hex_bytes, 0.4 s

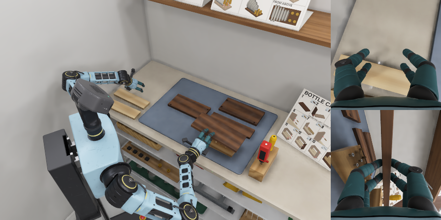R 138 1152 959, 60 1 80, 11 -99 -7, 9, tips 19 -12 130, 19 13 131, -19 13 131, -19 -12 131. L -287 1212 1443, 22 82 53, 93 0 -38, 70, tips 19 43 131, 19 -43 131, -19 -43 131, -19 43 131. Base. Camera 1291, -6 71 71, 100 8 0

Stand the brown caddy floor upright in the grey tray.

A65B1C7D9817841C7FFFF8008008008008008008008008008008008008008008008008008005F5800800800800800800800800800800800800800800800
